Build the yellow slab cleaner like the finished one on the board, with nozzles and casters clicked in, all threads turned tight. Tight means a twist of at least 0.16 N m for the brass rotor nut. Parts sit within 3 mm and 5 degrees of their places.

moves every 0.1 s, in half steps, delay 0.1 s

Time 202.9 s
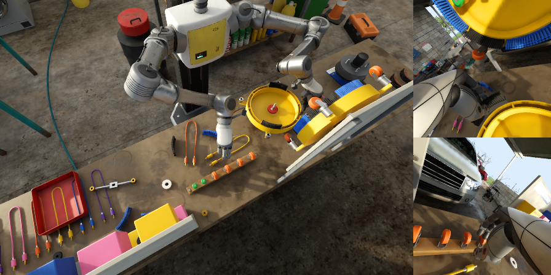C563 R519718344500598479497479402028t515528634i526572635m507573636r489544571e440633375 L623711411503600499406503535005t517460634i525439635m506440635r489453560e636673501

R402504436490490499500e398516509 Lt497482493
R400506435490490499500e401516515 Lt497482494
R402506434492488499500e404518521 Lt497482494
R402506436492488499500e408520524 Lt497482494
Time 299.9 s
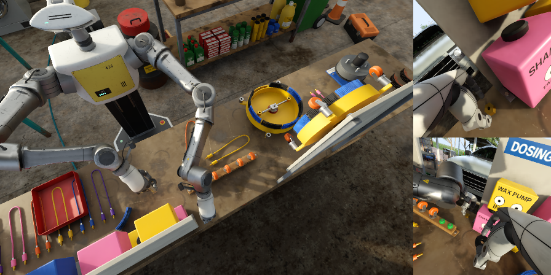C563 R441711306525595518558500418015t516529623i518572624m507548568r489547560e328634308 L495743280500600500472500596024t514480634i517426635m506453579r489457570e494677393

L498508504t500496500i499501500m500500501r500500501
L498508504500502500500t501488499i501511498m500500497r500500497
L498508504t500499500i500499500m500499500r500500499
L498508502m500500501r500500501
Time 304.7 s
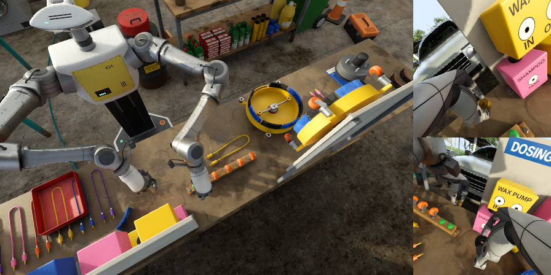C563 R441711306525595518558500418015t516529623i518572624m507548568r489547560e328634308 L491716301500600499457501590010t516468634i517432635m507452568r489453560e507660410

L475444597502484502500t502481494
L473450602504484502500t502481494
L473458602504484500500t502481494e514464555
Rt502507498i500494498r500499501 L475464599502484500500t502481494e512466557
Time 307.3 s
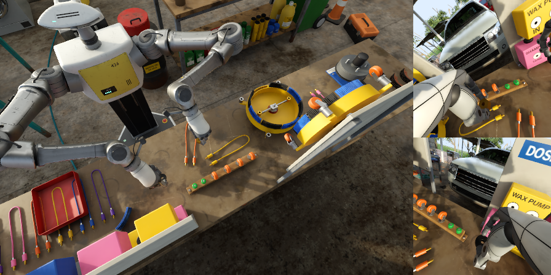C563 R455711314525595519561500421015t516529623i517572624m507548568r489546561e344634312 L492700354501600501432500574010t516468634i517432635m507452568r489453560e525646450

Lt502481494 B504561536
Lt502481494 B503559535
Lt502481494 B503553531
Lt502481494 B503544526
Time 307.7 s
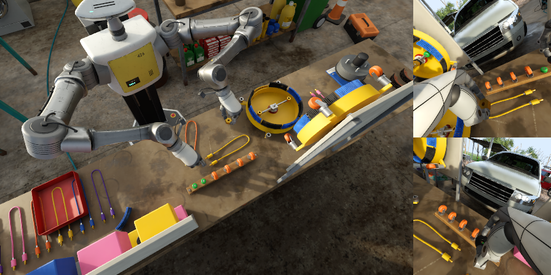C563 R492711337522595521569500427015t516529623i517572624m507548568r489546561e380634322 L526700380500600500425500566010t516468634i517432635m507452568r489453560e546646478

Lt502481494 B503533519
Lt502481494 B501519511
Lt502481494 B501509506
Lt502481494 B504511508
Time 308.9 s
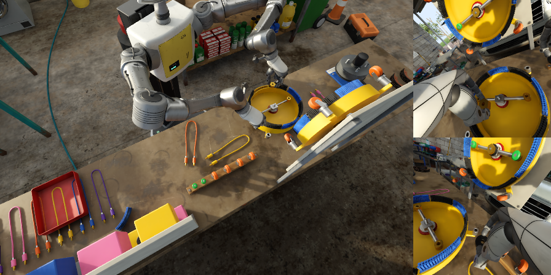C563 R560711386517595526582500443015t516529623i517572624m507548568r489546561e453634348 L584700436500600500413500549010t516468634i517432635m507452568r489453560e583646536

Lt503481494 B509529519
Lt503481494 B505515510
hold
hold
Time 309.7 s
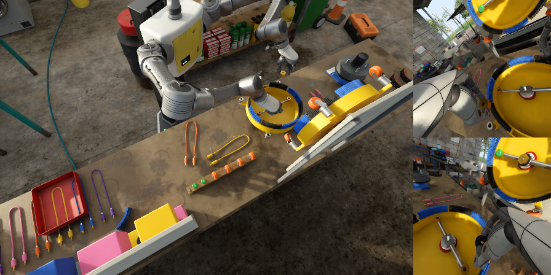C563 R576711400516595527586500448015t516529623i517572624m507548568r489546561e473634357 L597700451500600500410500544010t516468634i517432635m507452568r489453560e591646552

hold
hold
R503490508
R512486521
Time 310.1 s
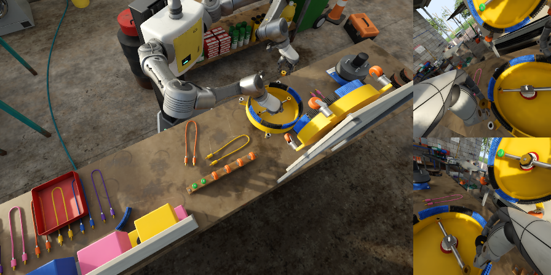C563 R577711401516595527586500449015t516529623i517572624m507548568r489546561e473634357 L597700452500600500410500544010t516468634i517432635m507452568r489453560e591646552

R525496542
R535510559498500498500
R539522566e566520537
R537526564e565522539
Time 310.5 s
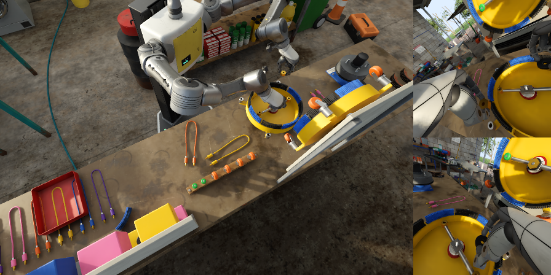C563 R582711409516595526586500449015t516529623i517572624m507548568r489546561e481635361 L597700452500600500410500544010t516468634i517432635m507452568r489453560e591646552

R530530551i501493497e554528532
R520532536t501507498i501492496r500501499
R510528521500500498500
R501524510m500501499
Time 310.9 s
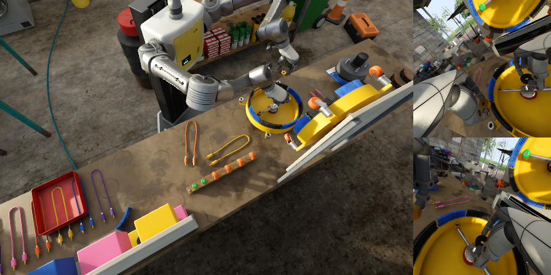C563 R590717420516595525586499449015t516529623i518572624m507548568r489546561e492639368 L597700452500600500410500544010t516468634i517432635m507452568r489453560e591647552

R498514502
Ri501494498
Rt501507498
Rm500499501
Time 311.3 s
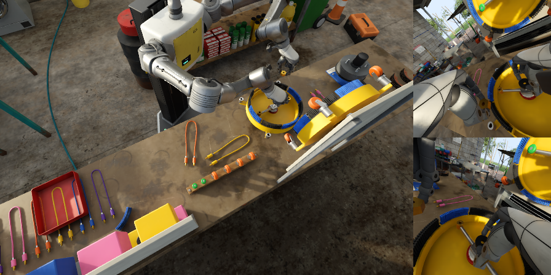C563 R590721421517595525586499449016t516529623i518572624m507549568r489547560e494643369 L597700452500600500410500544010t516468634i517432635m507452568r489453560e591647552

hold
R498506500498500500500
R498514500
R498516500498500498500
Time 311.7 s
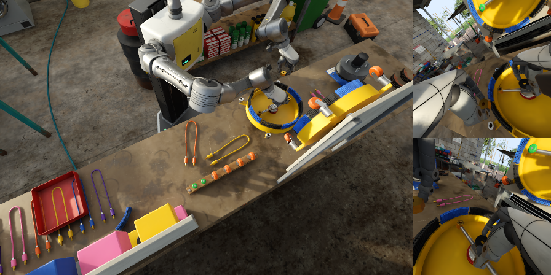C563 R590722421516596525586499449015t516529623i518572624m507548568r489547560e494643369 L597700452500600500410500544010t516468634i517432635m507452568r489453560e591647552

R496512498
R496508500
R496508500
R498514500
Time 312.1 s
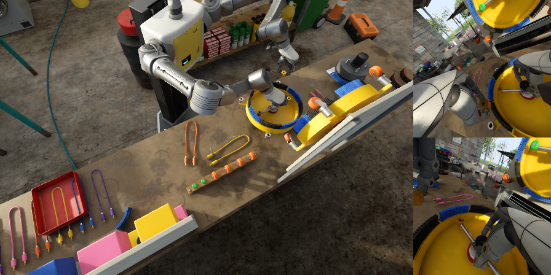C563 R590725421517596524586498449015t516529623i518572624m507548568r489547560e495646368 L597700452500600500410500544010t516468634i517432635m507452568r489453560e591647552

R498518500
R496516500
R496510500e504508502
R496508500e507504505
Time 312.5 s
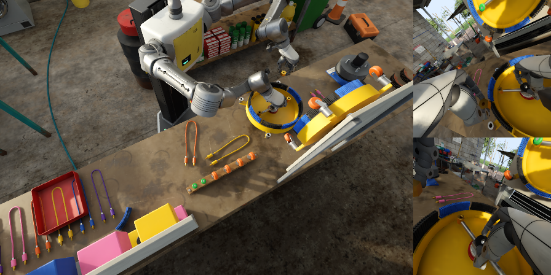C563 R590728421517596524586498449015t516529623i518572624m507548568r489547560e495649368 L597700452500600500410500544010t516468634i517432635m507452568r489453560e591647552

R498508500
R498504498
hold
hold
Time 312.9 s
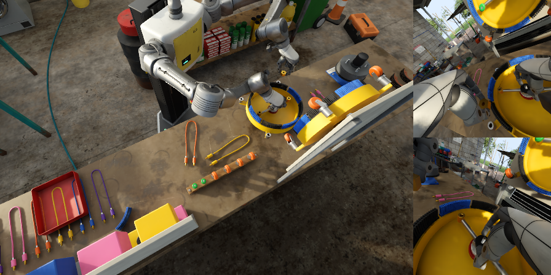C563 R591730421517596524586498449015t516529623i518572624m507548568r489547560e496650368 L597700452500600500410500544010t516468634i517432635m507452568r489453560e591646552

hold
hold
hold
R498498502
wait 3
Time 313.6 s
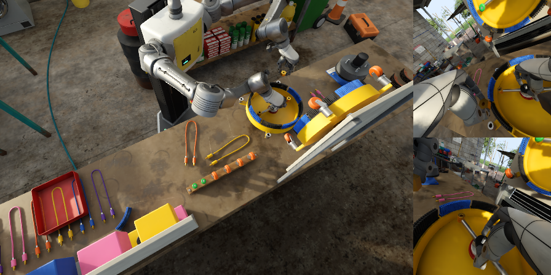C563 R591730421517596524586498449015t516529623i518572624m507548568r489547560e496650369 L597700452500600500410500544010t516468634i517432635m507452568r489453560e591646552

Rt500503499i500497499
Rt500499500i500499500
Ri500501500
Rt500499500
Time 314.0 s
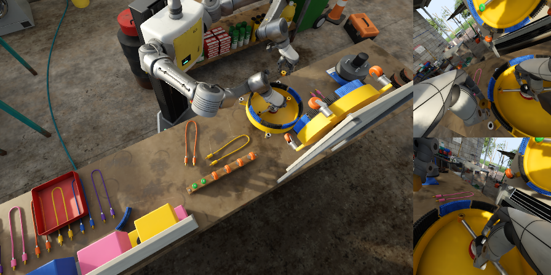C563 R591730422517596524586498449015t516528623i518572624m507548568r489547560e496650369 L597700452500600500410500544010t516468634i517432635m507452568r489453560e591646552

R496494498t500498500i500502500m500500501r500499501
R496488498t499495500i499505500m500499506r500498505
R498478498t499496500m500498508r500499506
R498468500m500499508r500499506
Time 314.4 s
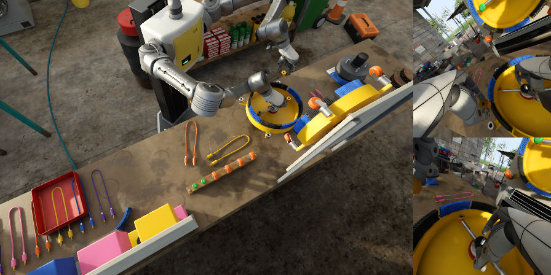C563 R590729421517596524586498449020t515525623i517576624m507547572r489545563e496649368 L597700452500600500410500544010t516468634i517432635m507452568r489453560e591646552

R498452500m500500506r500499505
R494440497500498500500r500498504e488454503
R477446478r500499503e473454491
R459462454498498502500 L496496498
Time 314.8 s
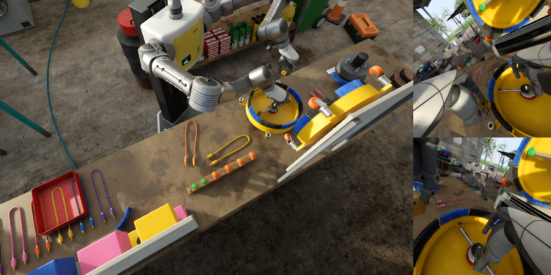C563 R590718421517595524586497449022t515524623i517578624m507547580r489544570e494642369 L597700452500600500410500544010t516468634i517432635m507452568r489453560e591646552

R438476430r500500501 L494490485500494500500
R424482414496498502500e416480449 L491486469500488498500
R415486409496496502500e406480450 L484498447500482498500
R414488409496496504500e400482455 L480514430500478498500
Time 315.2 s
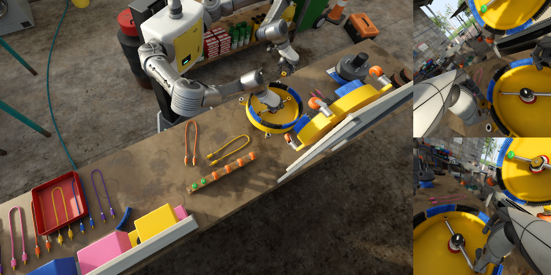C563 R577714405516596522587497450022t515524623i517578624m507547580r489543571e479636360 L596698448500600500408500539010t516468634i517432635m507452568r489453560e592646548

R412492411496496504500e399486461 L479528418500474498500
R410496413e394488465 L478536414500470498500
R410496415496498502500 L479544422500472498500
R410496415496498504500 L481550434500474496500
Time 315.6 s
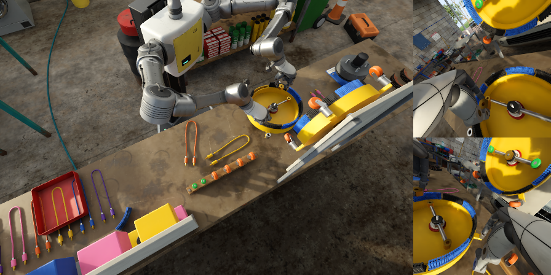C563 R558712387514597521588498452022t515524623i517578624m507547580r489543571e456633351 L592705430501600500402501519010t516468634i517432635m507452568r489453560e594649524

R410496417496496504500 L487550453500478496500
R409496420494496505500e397492495 L493546469500482498500
R409498422e398492501 L496536484498488498500
R409498423496498502500e402496507 L498526496498492498500
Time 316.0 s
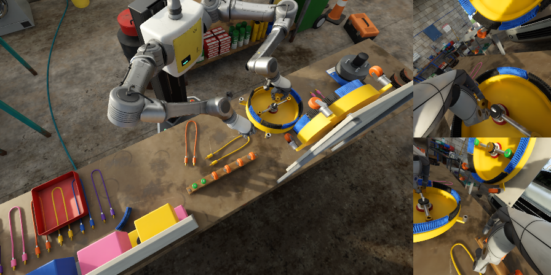C563 R538712368511598518589498455022t515524623i517578624m507547580r489543571e431632348 L590716420502600501400502504010t516468634i517432635m507452568r489453560e592656507

R409500423496496502500 L498514500
R407500424496496504500 L498504502500498500500
R407502422494498505500 Li502517495
R407502424494498505500
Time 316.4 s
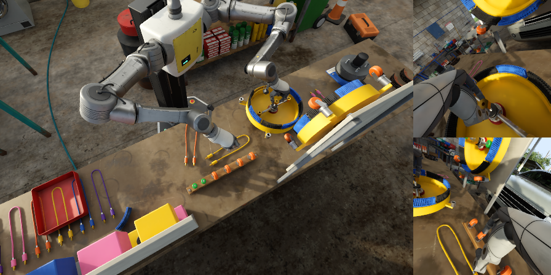C563 R518712351509598516590498457022t515524623i517578624m507547580r489543571e409632351 L590719420503600500400503501010t516468634i517432635m507452568r489453560e591659505

R407502426
R407502426496498502500
R405504426494496505500
R403504426494496505500
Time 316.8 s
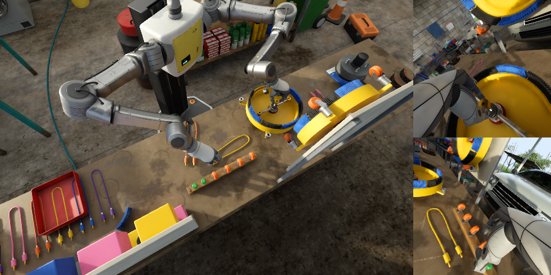C563 R497714335508599513591499458022t515524623i517578624m507547580r489543571e390636357 L590719420503600500400503501010t516467633i516431635m507452568r489453560e591659505

R403502426494496503500 Li503519494
R404504428494496505500
R404506430494496505500
R404506430494498505500
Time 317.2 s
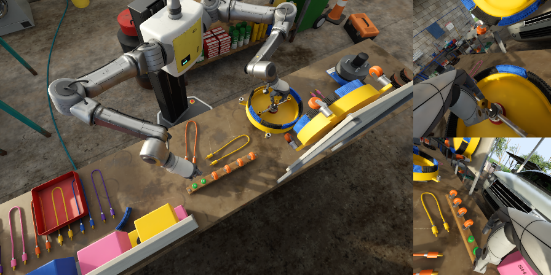C563 R476715319505599510592499461022t515524623i517578624m507547580r489543571e377641363 L590719420503600500400503501010t516467633i516431635m507452568r489453560e591659505

R402506428494498503500
R402508430496496502500
R400510433496496504500
R400510433494496505500
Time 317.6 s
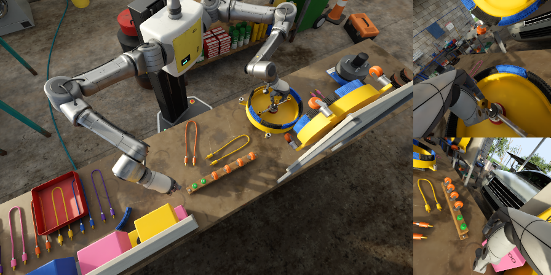C563 R455717303504600508593499462022t515524623i517578624m507547580r489543571e370643367 L590719420503600500400503501010t516467633i516431635m507452568r489453560e591659505

R400512433494498505500
R398514435494498503500
R398516437494496503500
R401516439494496505500
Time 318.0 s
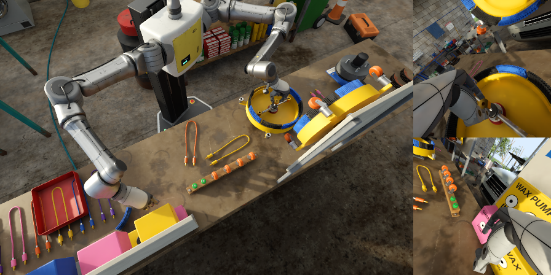C563 R433721288503600505593499464022t515524623i517578624m507547580r489543571e370643367 L590719420503600500400503501010t516467633i516431635m507452568r489453560e591659505

R405518442
R414518449496498502500
R438514463494498503500e548504464
R455512477e533514474
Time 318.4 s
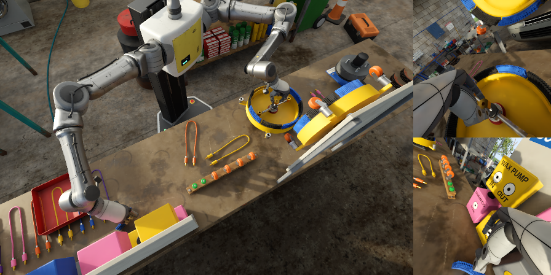C563 R414725276501600502594499466022t515524623i517578624m507547580r489543571e379641361 L590719420503600500400503501010t516467633i516431635m507452568r489453560e591659505

R462514486e526522477
R470512487498498500500e518528480
R475516491e509532487
R483512496
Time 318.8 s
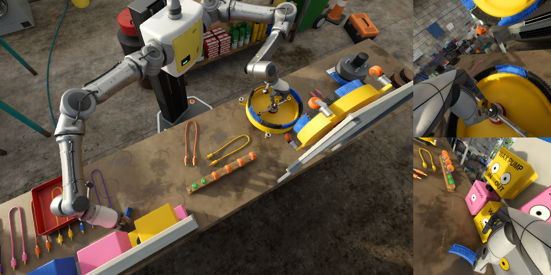C563 R406728272500600501595500467022t515524623i517578624m507547580r489543571e383645357 L590719420503600500400503501010t516467633i516431635m507452568r489453560e591659505

R492504501
hold
hold
hold
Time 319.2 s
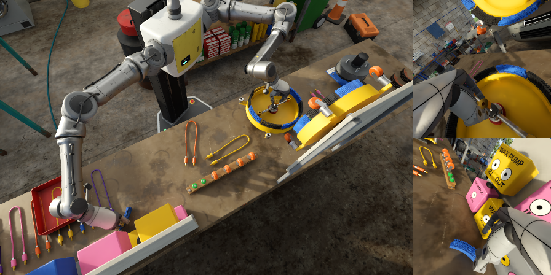C563 R405730271500600500595500467022t515524623i517578624m507547580r489543571e384647356 L590719420503600500400503501010t516467633i516431635m507452568r489453560e591659505

hold
R500496504 L500498504
R503496506 L503498506
R503496506
hold
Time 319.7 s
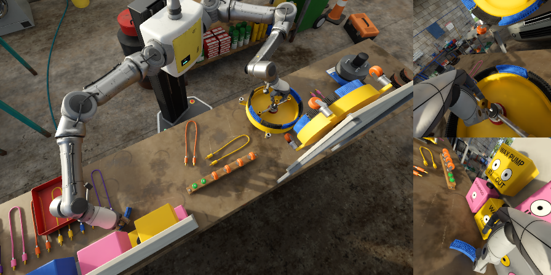C563 R405730272500600501595500467022t515524623i517578624m507547580r489543571e383647357 L590719420503600500400503501010t516467633i516431635m507452568r489453560e591659505

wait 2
Rt500499501i500502502m500500502
Rt498492507i501511509m499502517
Rt496480512i502524512m498516539
Rt495473509i507526508m499550549
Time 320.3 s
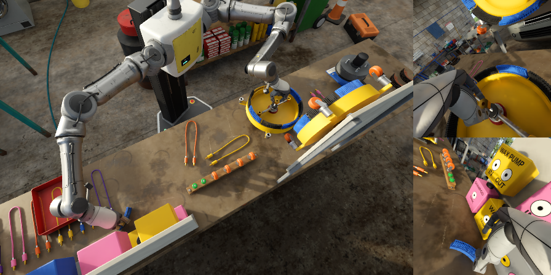C563 R405730272500600501595500467026t515521625i517582628m506546585r489543571e383647357 L590719420503600500400503501010t516467633i516431635m507452568r489453560e591659505

Rt496477503i507518502m501561536
Ri506508499m502542514 Lt502482495
Rt499493499i503506499m502523502
hold
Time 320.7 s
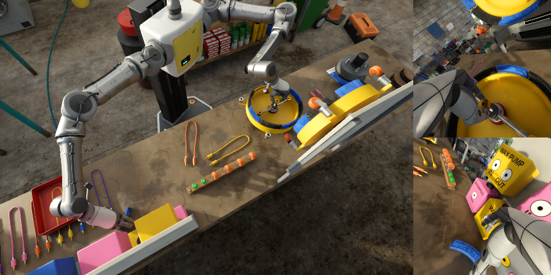C563 R405730272500600501595500467097t509493634i524609636m506604636r489543571e383647357 L590719420503600500400503501010t516468633i516431635m507452568r489453560e591659505

hold
R500500504t500501500i500498500m500500499 L498502504496500498500
R500504504t501504501i500494501m500495500 L498508504494502497500
R498504504t501507501i500492501m500492500 L498510504496502496500
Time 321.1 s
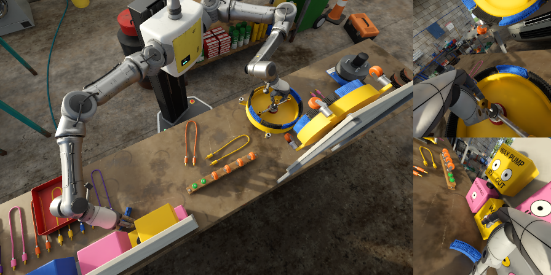C563 R405730272500600501595500467104t509491633i526612635m507613636r489543571e383647357 L590719420503600499400503501010t516468634i516431635m507452568r489453560e592659506

R498504504t501509500i500491500m500490500 L500510504t502482494
R498506504t502510500i500490500m500490500 L500510504
R500506502498502500500t502509500i500490500m500490500 L498508504
R500506502t502509500i500490500m500489500 L498508502
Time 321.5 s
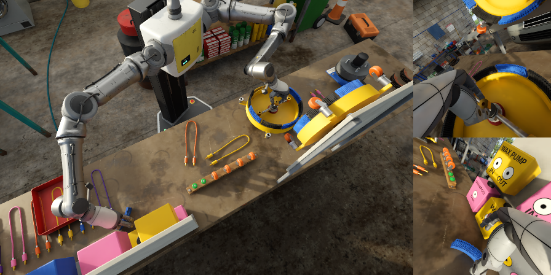C563 R405732272500600501595500467084t510501634i525600636m507601635r489543571e384648356 L590722420504600497400505502010t516467634i516431635m507452568r489453560e592661506

R498504504t502510500i500489500m500489500 L498506502t502482494
R498504504t502511500i500490500m500489500 L500506502t502482494e497500490
R500504504t502510500i500490500m500489500 L500506502t502482494
R500506504t502510500i500490500m500489500 L500506504t502482494i503519493
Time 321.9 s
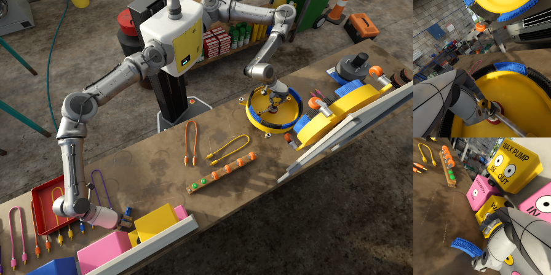C563 R405733272500600500594500466058t512513634i525587636m507588635r489543571e383648356 L590724420504600498400504502010t516467634i516431635m507452568r489453560e592662506

R500506504t502509500i500489500m500489500 L498508504500502500500t502482494
R500504504t501509500i500494500m500495500 L498504502500522500500t502482494
R498504504t500499500i500498500 L500500502500546500500t502482495
R500504504t500504499i500496499m500496499r500500499 L500500504498572500500t502482495e514490569
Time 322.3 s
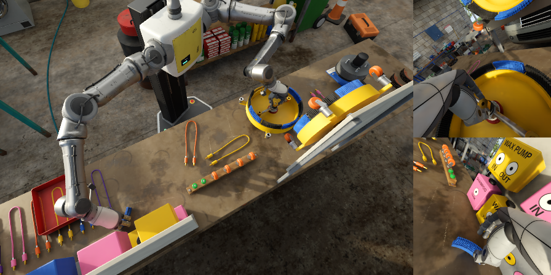C563 R405735272500600500594500466034t514525634i525575636m507575635r489543571e383649356 L590725420504600498400504508010t516467633i516431635m507452568r489453560e592663508

R498506502t500499500i500498500m500498500r500500501 L500500504498590500500t502482495
R500506502t501504500i500499500 L500500504500598500500t502482495
R498506502i500499500m500499500r500500501 L500500502500600500500t502482494
R500504502t501511498i499495498m500495498r500500497 L500500502498600502500t502482494e501482566
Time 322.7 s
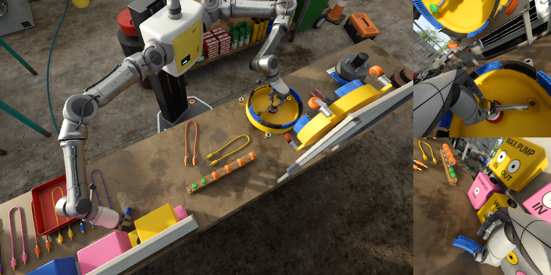C563 R405737272500600500594500467031t515526634i525572636m507573635r489543572e383651356 L590725420502600496423504564010t516468634i516431635m507452568r489453560e595661524

R498504502t500501500i500501500m500501500r500500499 L500502502498598502500t502482494i503518494
R500504502m500502501 L500502502498586502500t502482494e493448513
R498506502i501503501m500503501 L500500502498572502500t502482495e490436485
R500504502r500500501 L502500502498562502500t502482495
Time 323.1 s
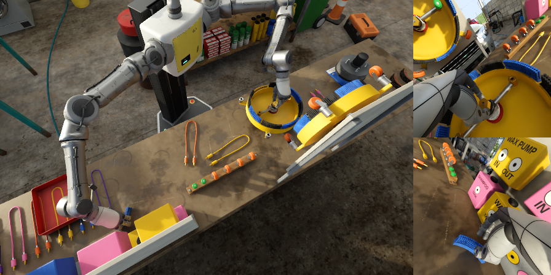C563 R405738272500600500594500466026t515530634i525572635m507572635r489543570e383652355 L590725420499600496482503598010t516468633i516431635m507452568r489453560e595653533

R500502502 L502500502498560500500t502482495e499494476
R500502504 L502500500498562500500t502482494e510560483
R500500504 L500500502500566502500t502481494e512588481
R502502504 L500500502500576502500t502481494
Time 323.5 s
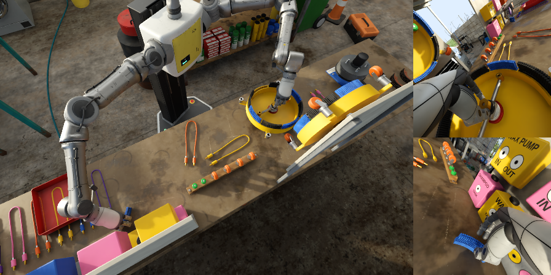C563 R405740272500600500594500466028t515529634i526573635m507573635r489543571e383653355 L590725420498600496528504596010t515468634i517432635m507452568r489453560e594651530

R500506502 L500500500500588502500t502481494
R498508502 L498500500500584502500t502482495
R500506502 L498500500500570502500t502482495
R500504504 L498500500502544502500t502482495
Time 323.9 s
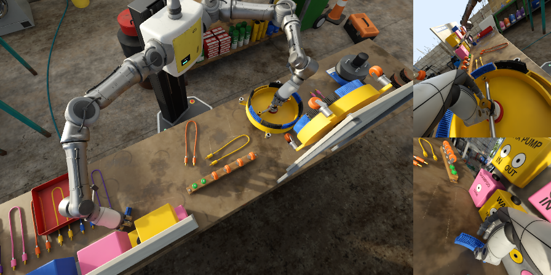C563 R405741272500600500594500466028t515529634i526573635m507573635r489543571e383654355 L590725420495600498576505565010t516468633i516431635m507452568r489453560e595665519

R498504504 Lt502482495
R498504502 L498500502502504500500t502482494
R500504502 Lt502481494
R500504502 Lt502481494
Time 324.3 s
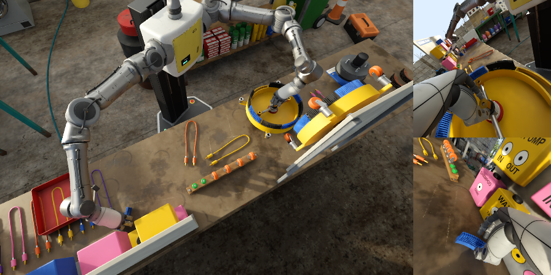C563 R405743272500600500594500466028t515529634i526573635m507573635r489543571e383655355 L590725420495600499587505548010t516468634i516432635m507452568r489453560e594667513

Lt502482495
Lt502482495
Lt502482495
L500498502500500500500t502481494
Lt502481494
Lt502481494
Lt502482494
Lt502482494
Rt500503500i500496500m500497500 Lt501491498i501509498
Rt501504500i500495500m500495500 Lt500500501i500501500
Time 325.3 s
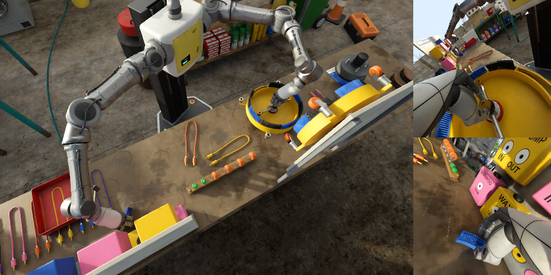C563 R405743272500600500594500466028t515529634i526573635m507573635r489543571e383655355 L590725420495600500588505548010t516468633i516431635m507452568r489453560e594667513

Ri500495500m500495500 L503500506t500501500i500499500
Rt500503500i500495500m500495500 L509502509
Rt500503501i500495500m500495500 L512502517502496500500t500501499i500500499
Ri500495500m500495500 L507500525502492498500i501501499
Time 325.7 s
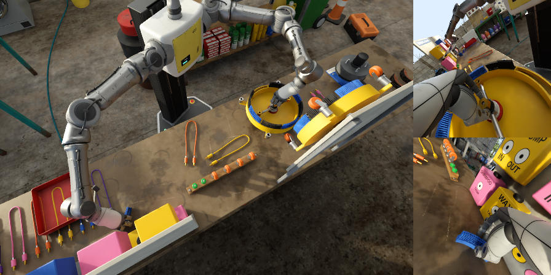C563 R405744272500600500594500466018t516533634i526567636m507567635r489543571e383655355 L591725421495600500588505548013t515469634i516428636m507452568r489453560e594668513

Rt501504500i500494500m500495500 L506500536500488498500t499505500i501500499m500500501
Rt501506500i500494500m500495500 L513500547500484498500t499506500i501500499m500501506r500502505
Rt501506500i500494500m500495500 L525500542502482496500t499506501
R502496504t500500499i499499500m500497500 L537500522502480496500m500500507r500501506e502488518
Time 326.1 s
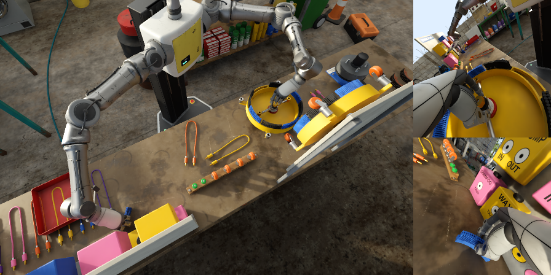C563 R405744272500600500594500466008t516536635i526560636m507561636r489543571e383655355 L592725426496600499584504555022t515473633i516418636m507452570r489454561e595667521

Rt501508497i498496498m499496498r500500499 L536498498502480496500i500506499m500500506r500501506
Rt502516494i498493496m499494496r500500497 L530496477502478496500m500500505
Rt502522492i498490496m499492495 L508500465502480498500i498499500m500500503r500501504
Rt502521493r500500497 L486500465500480498500i498495501m500500502
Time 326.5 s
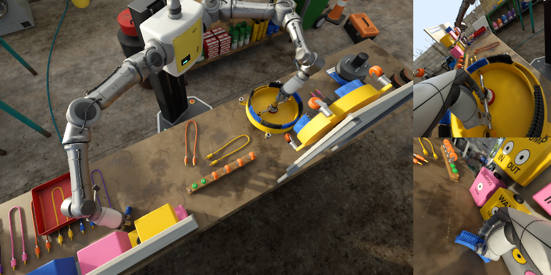C563 R405743272500600500594500466006t516537634i525559635m506559635r489543570e383655355 L600725427499600500575501566021t514477634i518427634m507453578r489456569e595665524

R498494502t502520493r500500497 L465500478500480498500i498493502
R496490504t502519493r500500497 L451500495500480500500i499491502
R498486504t501519493i498489496r500500497 L452500517500480500500i500493501
R498482504t501519493r500501497 L462498538500480500500e501482548
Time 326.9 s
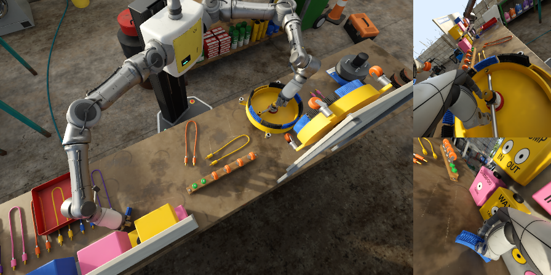C563 R405743272500600500594500466005t517538634i526559636m506559635r489543566e383655355 L595726421500600500565500576024t514477634i515421636m507453580r489456571e595663524

R501476506t501519493r500501497 L483498548500480500500e500478550
R500470504t501519493i497490496r500501497 L507500547500482502500i501504500
R507466509500496502500t501519493 L524500536500482502500i501507500
R518462520500488502500t501519493r500501498 L538500516500480500500i500509499
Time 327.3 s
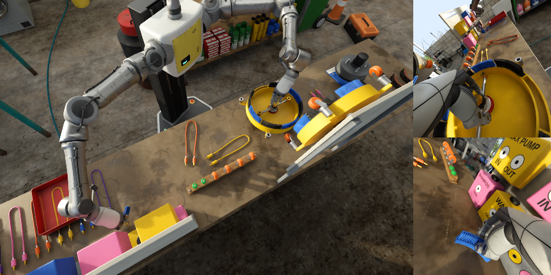C563 R405739272500600500594500466005t517538634i526559636m506559635r489544562e382653356 L590725429500600500553500585027t514477634i516414636m507453580r489456571e595659534

R534458534500476500500t501519493 L539500492500478500500i499509499
R554458550500466500500t501519493r500502499 L531500470500476500500i498503499
R568460565502460500500t501519493 L504502461500478500500i498498500
R577460578502454500500t501519493 L478500464500480500500i497494501
